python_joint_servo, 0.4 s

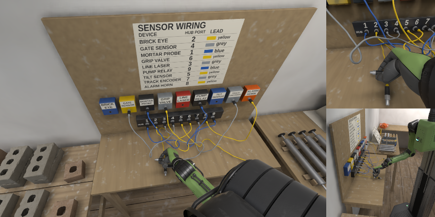R joints -20 15 100 -32 70, 421 -241 862, 40 41 -82, 70 -72 -1, 3, tips 15 33 124, 17 58 126, 7 44 63, -10 42 56. Torso joints 868. Base. Head -34 46. Camera 117 -46 1625, 58 -39 -72, -56 -83 0
arm.servo_j([-0.346, 0.269, 1.745, -0.567, 1.216])
arm.gripper.move(0.003)
arm.move_thumb(0.015, 0.033, 0.124)
arm.move_index(0.017, 0.058, 0.126)
arm.move_middle(0.007, 0.044, 0.063)
arm.move_ring(-0.010, 0.042, 0.056)
torso.move(0.868)
base.move(0.000, 0.000, 0.000)
head.move(-0.599, 0.800)

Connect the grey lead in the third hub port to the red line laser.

arm.servo_j([-0.376, 0.311, 1.900, -0.733, 1.336])
arm.gripper.move(0.000)
arm.move_thumb(0.017, 0.049, 0.119)
arm.move_index(0.019, 0.042, 0.120)
arm.move_middle(0.007, 0.045, 0.063)
